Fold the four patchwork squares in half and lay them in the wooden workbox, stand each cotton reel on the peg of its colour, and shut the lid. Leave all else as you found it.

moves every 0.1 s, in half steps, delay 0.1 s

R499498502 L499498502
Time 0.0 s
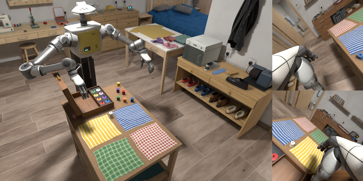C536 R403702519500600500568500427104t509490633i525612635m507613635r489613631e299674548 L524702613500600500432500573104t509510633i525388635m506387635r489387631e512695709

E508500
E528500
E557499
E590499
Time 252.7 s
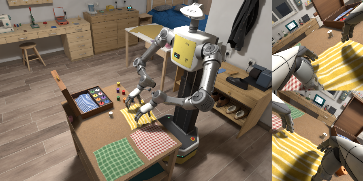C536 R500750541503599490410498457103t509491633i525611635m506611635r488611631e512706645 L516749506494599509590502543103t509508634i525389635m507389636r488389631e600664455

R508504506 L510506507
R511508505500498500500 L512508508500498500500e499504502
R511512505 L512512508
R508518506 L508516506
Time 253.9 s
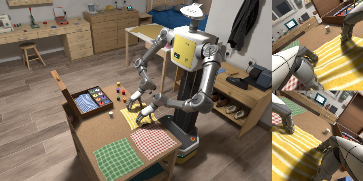C536 R502758542503599490410499456103t509491633i525611635m506611635r488611631e515709647 L519758508494599509590502544103t509508634i525389635m507389636r488389631e601670457

hold
hold
hold
R502500501 L502502501
L501504503
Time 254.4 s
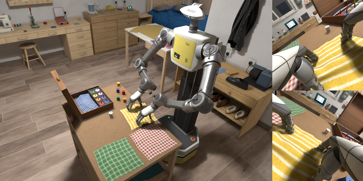C536 R502758542503599490410499456103t509491633i525611635m506611635r488611631e516709647 L519758508494599509590502544103t509508634i525389635m507389636r488389631e601670457

R502500501 L501506503
R500500500
R500502500 L502506501
hold
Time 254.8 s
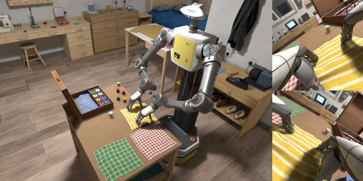C536 R502759542503599490410499456103t509491633i525611635m506611635r488611631e516709647 L519759508494599508590502544103t509509633i525389635m507389635r488389631e601671458

R502502501
hold
R500504500 Lt500499500
Lm499500500
Rt500501500
hold
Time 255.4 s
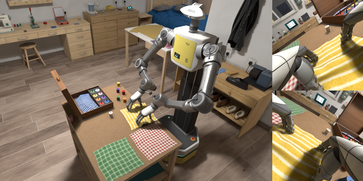C536 R502759542503599490410498456104t509491633i525611635m506611635r488611631e516709647 L519759508494599508590502544104t509509633i525389635m507389635r488389631e601671458

Rm501500501 Lt500498501
Rt500502501
Rt501505501i500499500m500497501r500498500 Lt501495501i500502500m500503500r500502500
R502504501t501508501i500495500m500494500r500494500 L502506501t501493500i500505500m500506500r500505500
Rt502511501i500492500m500491500r500491500 Lt502489501i500508500m500510501r500508500
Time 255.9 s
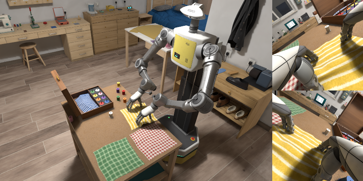C536 R502759542502599490410498457102t509492633i525610636m506610635r488610631e516709647 L519759508494599508590502543103t509509633i525391636m506389635r488391631e601671458

Rt501508500i500491499m500489500r500494500 Lt501490501i500504500m500506501r500505500
R501502503i500496500m500494501r500494500 Lt501484502i500506501m500508501r500505500
Rt501506500i500497500m500494500 Lt501471502i499513502m500513501
R502504501m500494500 Lt502460499i499519501m500516500r500503500
